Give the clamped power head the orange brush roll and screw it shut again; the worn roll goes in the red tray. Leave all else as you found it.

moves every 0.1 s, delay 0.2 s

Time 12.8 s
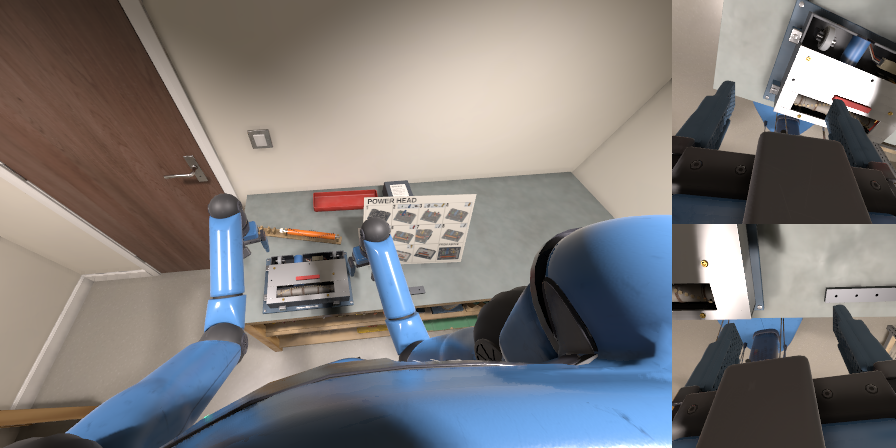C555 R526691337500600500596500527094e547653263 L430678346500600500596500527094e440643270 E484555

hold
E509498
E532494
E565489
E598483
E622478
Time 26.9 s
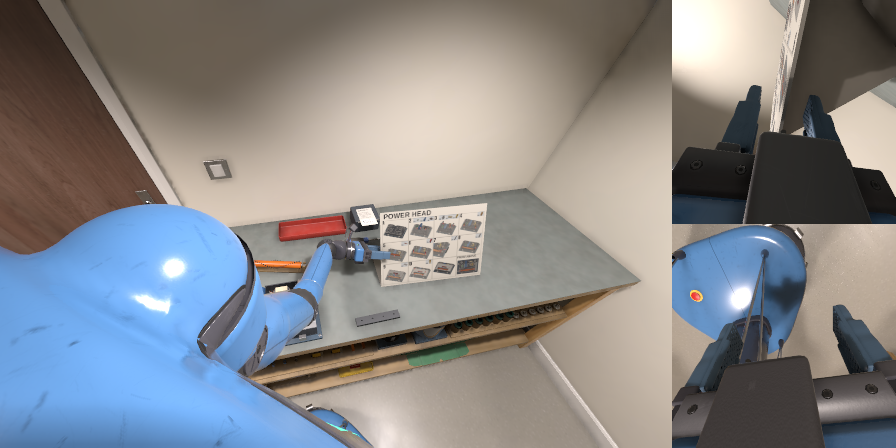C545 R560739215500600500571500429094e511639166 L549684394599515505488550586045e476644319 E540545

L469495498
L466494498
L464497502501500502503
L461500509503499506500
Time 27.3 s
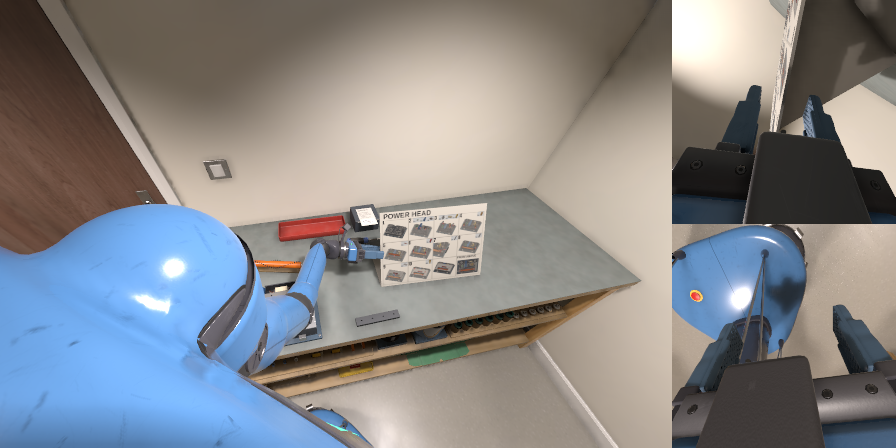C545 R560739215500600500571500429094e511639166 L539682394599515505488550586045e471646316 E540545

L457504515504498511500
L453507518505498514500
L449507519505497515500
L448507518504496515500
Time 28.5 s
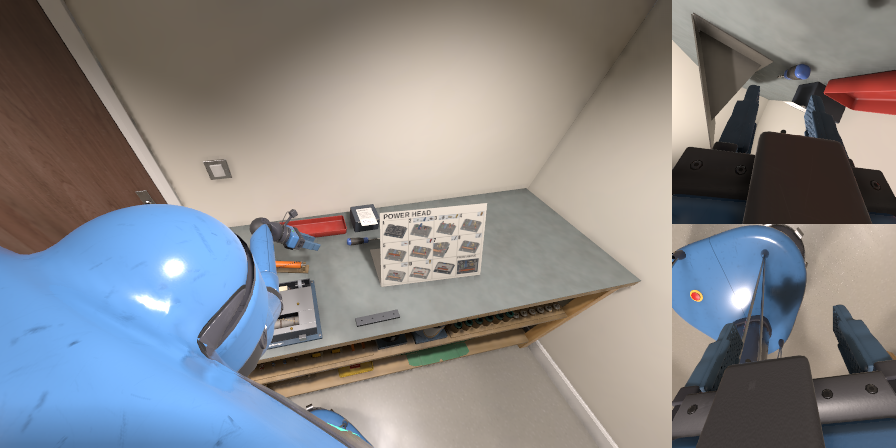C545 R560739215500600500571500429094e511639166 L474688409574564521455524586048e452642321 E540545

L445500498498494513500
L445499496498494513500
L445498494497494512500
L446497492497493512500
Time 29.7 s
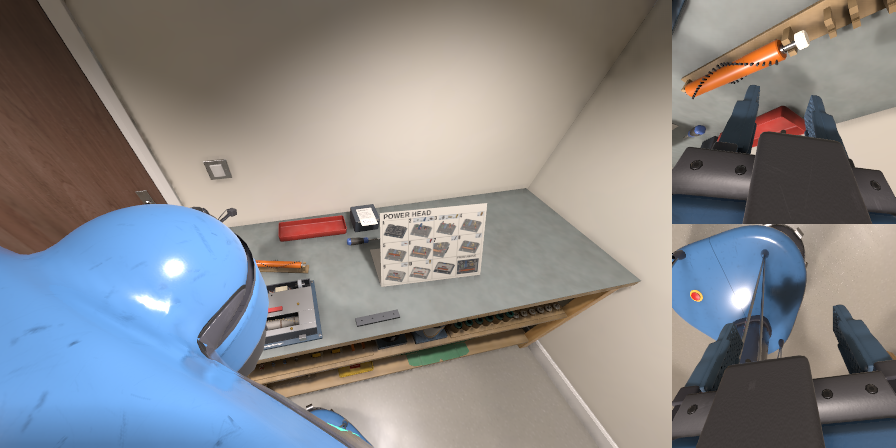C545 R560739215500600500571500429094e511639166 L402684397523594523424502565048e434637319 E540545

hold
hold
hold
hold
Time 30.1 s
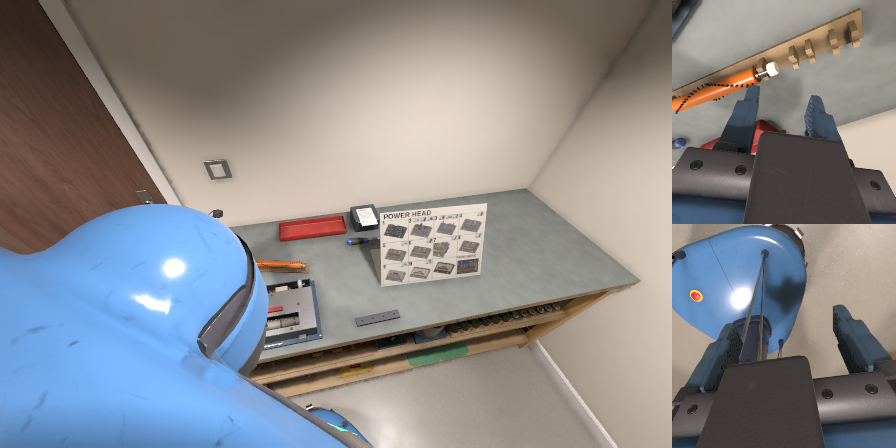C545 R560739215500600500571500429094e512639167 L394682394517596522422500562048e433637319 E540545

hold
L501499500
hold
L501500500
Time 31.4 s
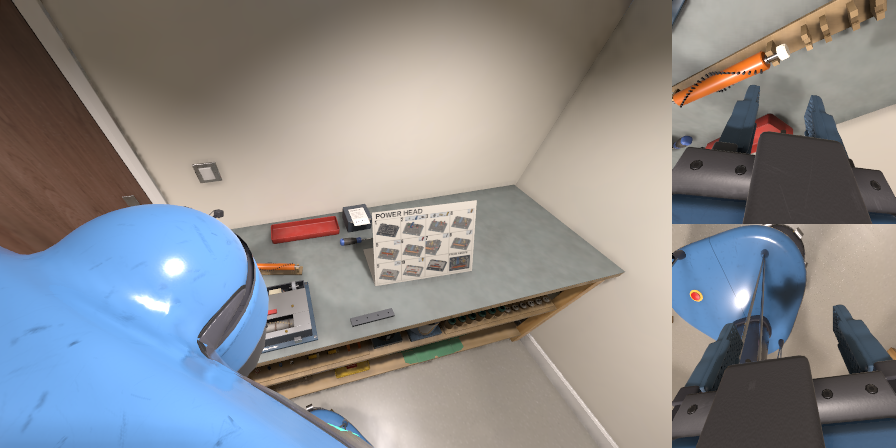C545 R560739215500600500571500429094e511639167 L395682394517596522422500562048e435637320 E540545

B511506432
B511506427
B511507425
B511507426
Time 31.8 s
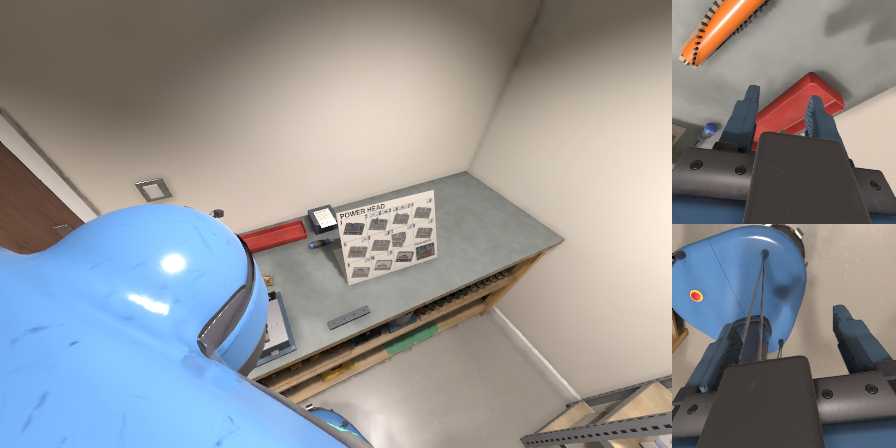C545 R560739215500600500571500429094e510639167 L395682394517596522422500562048e436637321 E540545

B511506428
B511506433
B510506439
B508505448
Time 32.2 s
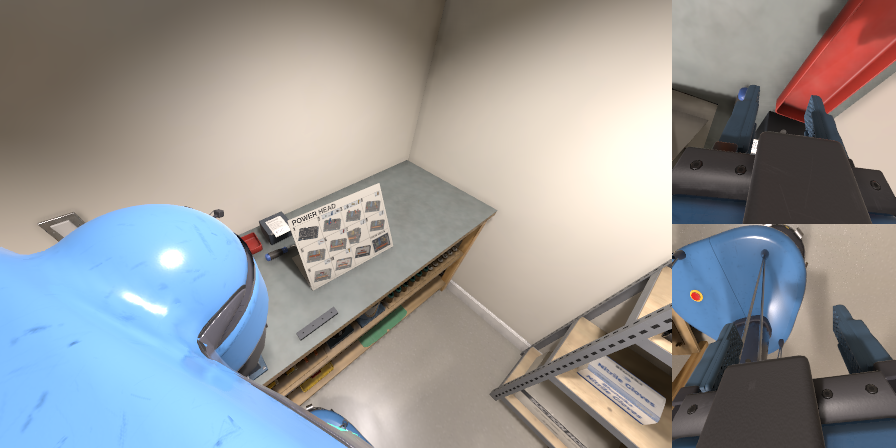C545 R560739215500600500571500429094e510639167 L395682394517596521422500562048e435637321 E540545

B506504458
B504503470
B502501483
hold
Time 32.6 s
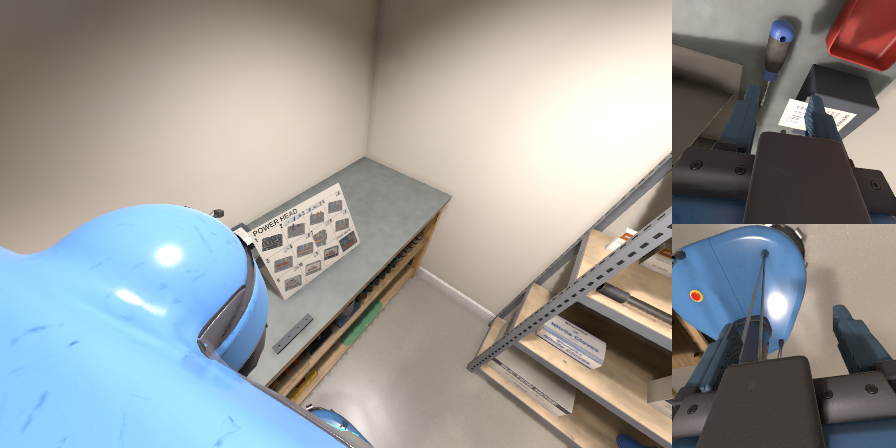C545 R560739215500600500571500429094e511639166 L395682394517596521422500562048e433637319 E540545

hold
hold
hold
hold
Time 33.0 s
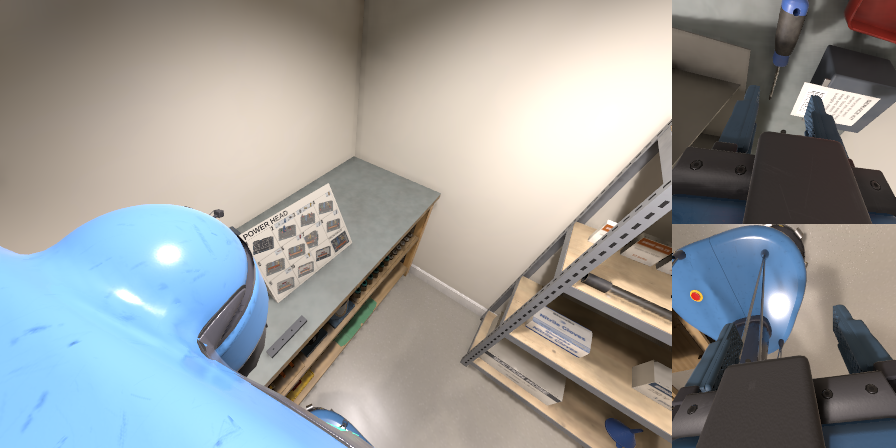C545 R560739215500600500571500429094e511639167 L395682394517596522422500562048e433637319 E540545

L502516504500501500500
L504532508500502500500
L506538507500503500500
L507537506500503500500
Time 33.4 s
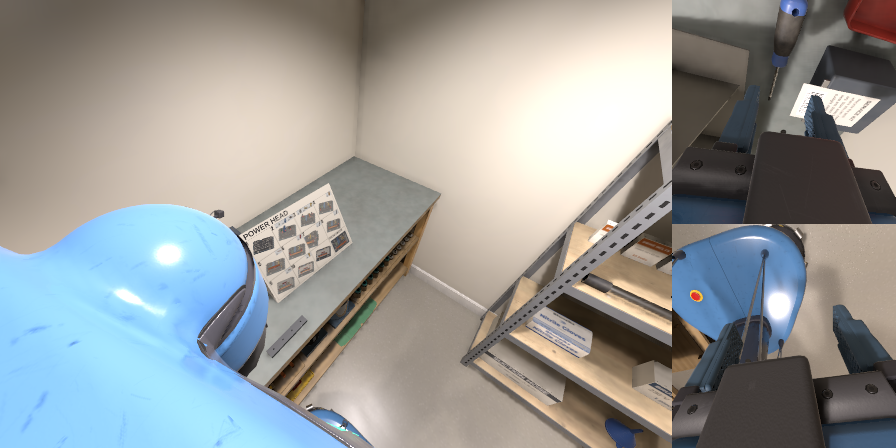C545 R560739215500600500571500429094e511639167 L395687395517596521422500563048e433637319 E540545

L507534504500502500500
L507532503500502500500
L508538504
L503531509
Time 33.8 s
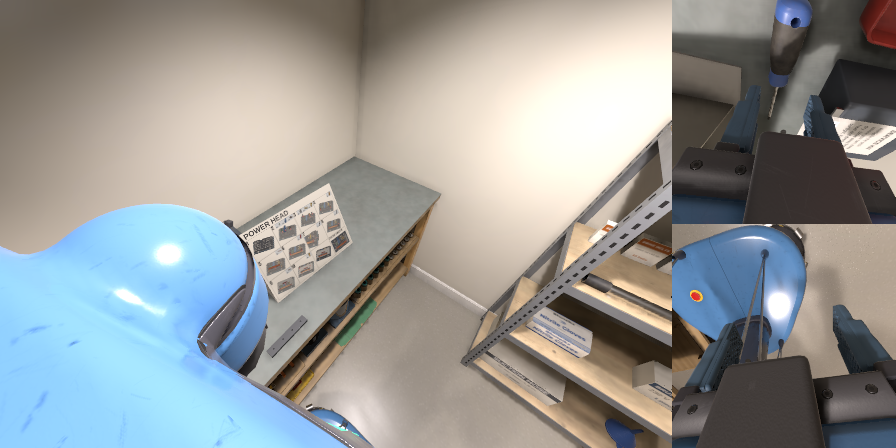C545 R560739216500600501571501429094e511640168 L397700399518596522425499566045e433636322 E540545

L501522508
L500518507
L499510505500500500500
L498504504499500499460
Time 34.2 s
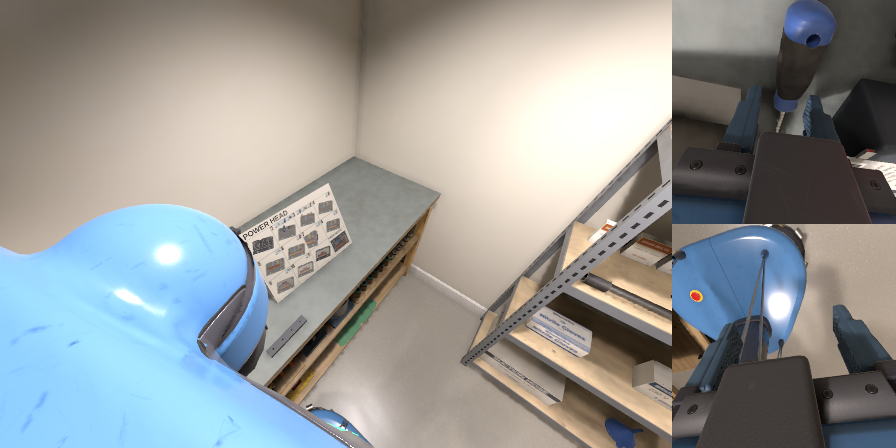C545 R560739215500600500571500429094e511639167 L400712398518596521425500566045e433635323 E540545

L497502503499500499460
L497500503499500499460
L497500503499500499460
L499500502499500499462
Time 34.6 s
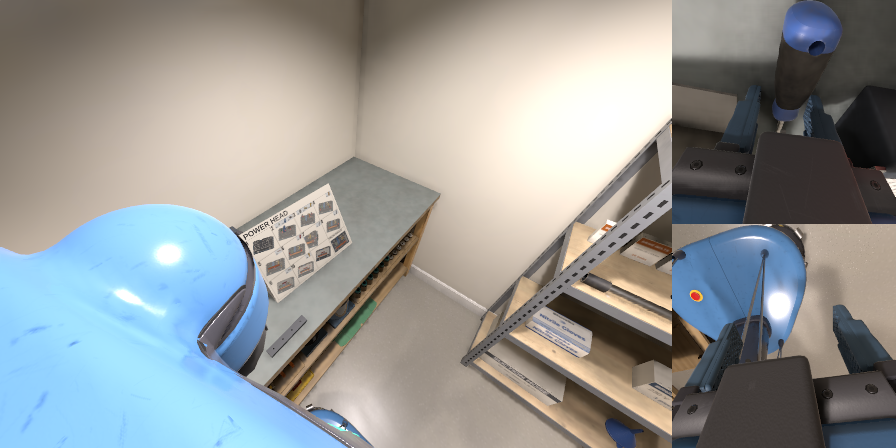C545 R560739215500600500571500429094e511639167 L401714399517596522425498566045e433635324 E540545

L500500499499500499500
L501497499
L501487499
L500475500
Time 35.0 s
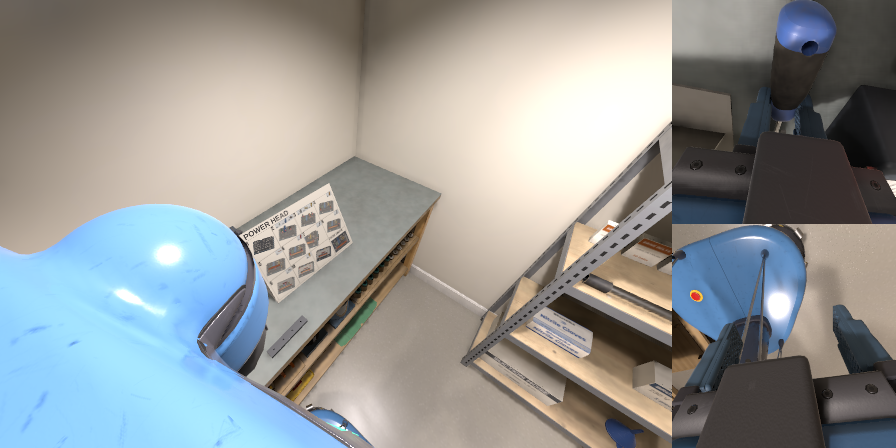C545 R560739215500600500571500429094e512639166 L400714399518596521425500567027e433633324 E540545

L500469500
L500469500
L500470499
L500472500
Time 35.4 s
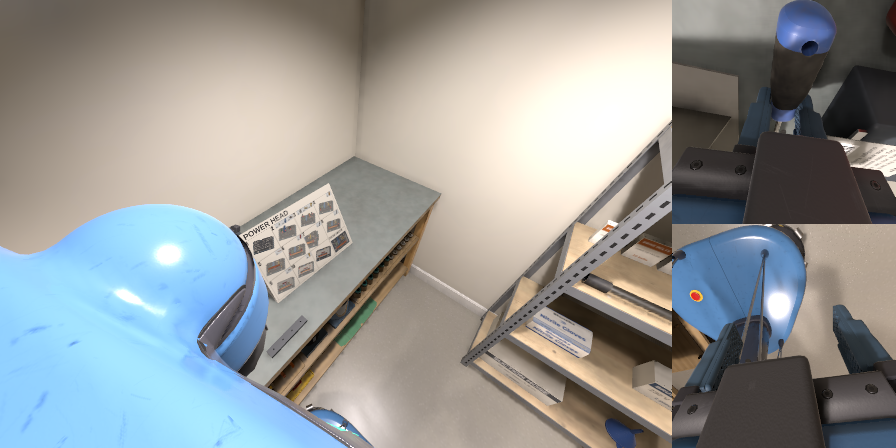C545 R560739215500600500571500429094e511639166 L400703399518596521425500566027e434636321 E540545

L500482500
hold
hold
hold
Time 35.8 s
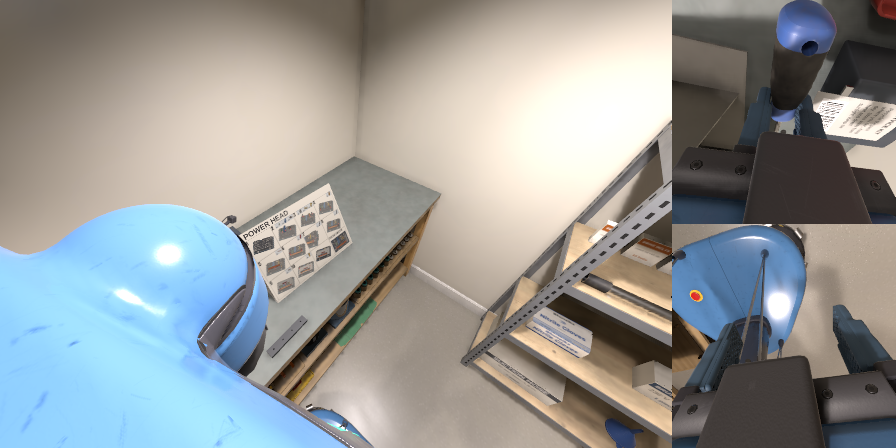C545 R560739215500600500571500429094e511639167 L400694399518596520425500566027e435636321 E540545

E498500
E484502
E458504
E425508
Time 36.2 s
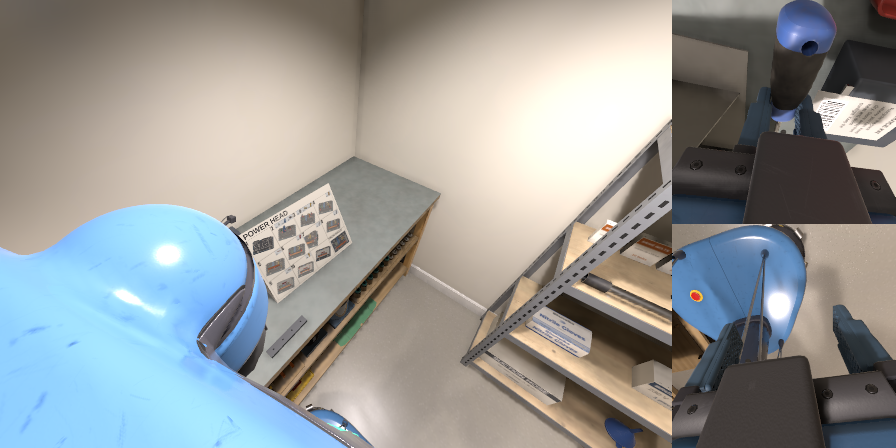C545 R560739216500600500572500431094e513639167 L398694398518596521424500565027e433636320 E539545

E394511
E371514
E357515
E356515
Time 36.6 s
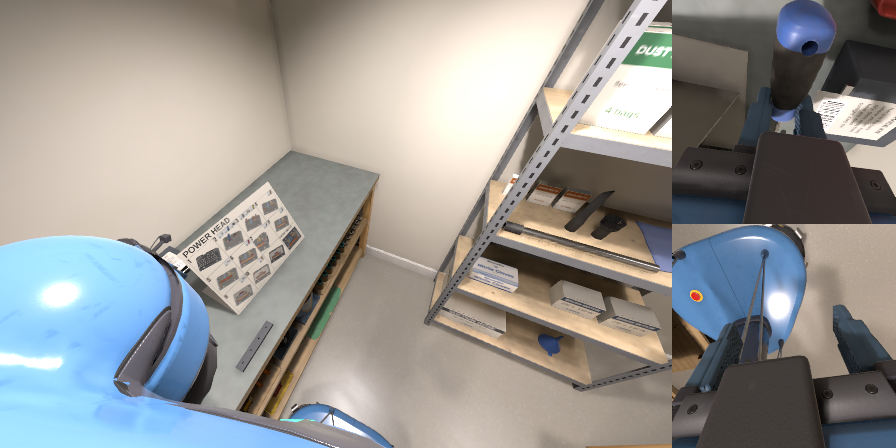C548 R561738241500600500593500464094e536638177 L340693345509596526405500530027e403635287 E516548

E367514
E389511
E420508
hold
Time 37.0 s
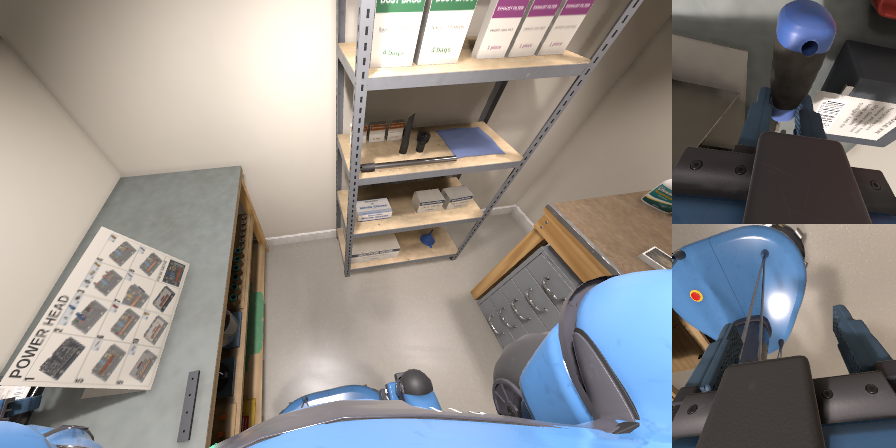C551 R544737274500600500597500523094e560637207 L303692236492596526404500472027e388634224 E482551

hold
hold
hold
hold
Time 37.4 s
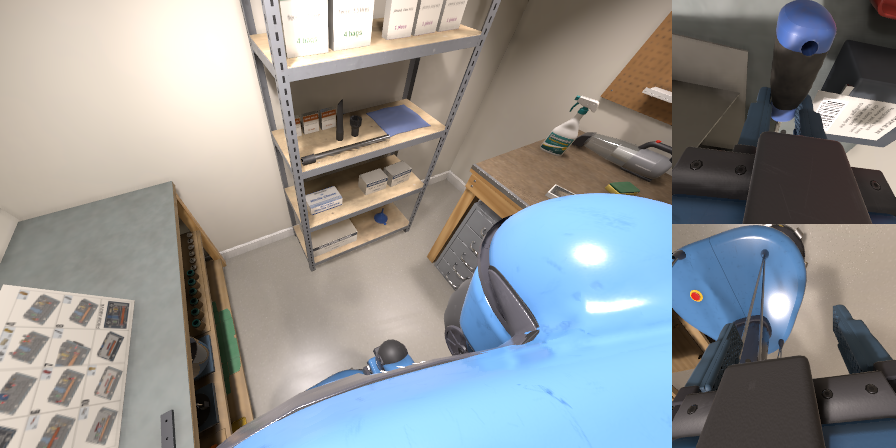C552 R537736280500600500593500537094e562637217 L305691206488596525410500457027e390634207 E473552

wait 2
R500499500 L500498500
R500494500e500494500 L500494500e500494500
R500487500e500486500 L500486500e500486500
R500480500e500480500 L500479500e500480500
R500475500e500478498 L500474500e500479500
